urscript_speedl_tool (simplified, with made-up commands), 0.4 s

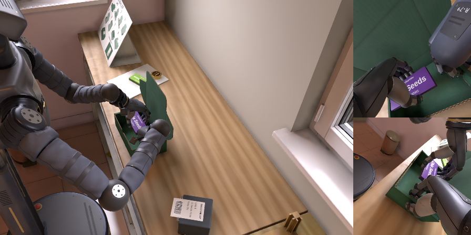R -93 1061 938, 0 100 0, -51 0 86, 6, tips 15 35 125, 21 56 126, 4 56 124, -12 54 121, -27 52 110. L -130 1029 1051, 0 100 0, -90 0 -45, 53, tips 16 -10 124, 21 -78 125, 4 -78 125, -13 -78 121, -28 -90 109. Base. Camera 1945, 3 69 73, 100 -4 0

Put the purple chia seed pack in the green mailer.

right: speedl(in_tool([0.000, 0.000, 0.000, 0.00, 0.00, 0.00]), a=5)
right: rq_move(255)
right: set_thumb([0.000, 0.000, 0.000])
right: set_index([0.000, 0.000, 0.000])
right: set_middle([0.000, 0.000, 0.000])
right: set_ring([0.000, 0.000, 0.000])
right: set_little([0.000, 0.000, 0.000])
left: speedl(in_tool([0.032, 0.001, 0.153, 0.00, 0.00, 0.01]), a=5)
left: rq_move(154)
left: set_thumb([0.000, 0.000, 0.000])
left: set_index([0.000, 0.000, 0.000])
left: set_middle([0.000, 0.000, 0.000])
left: set_ring([0.000, 0.000, 0.000])
left: set_little([0.000, 0.000, 0.000])
set_base([0.000, 0.000, 0.000])
